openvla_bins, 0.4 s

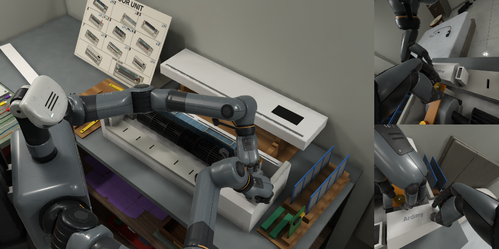R 209 222 1239, -2 59 80, 99 -7 8, 4, tips 17 31 123, 25 61 125, 6 44 75, -13 40 67. L 180 160 1306, 3 73 68, -15 -67 72, 22, tips 16 -25 124, 25 -64 125, 6 -64 125, -14 -43 56. Base. Camera 1165, 0 -72 -69

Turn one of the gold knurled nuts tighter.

128 128 128 128 128 128 15 129 129 128 128 128 128 128 128 128 128 128 128 128 128 128 128 128 128 102 128 133 128 129 119 128 128 120 128 128 130 134 128 128 128
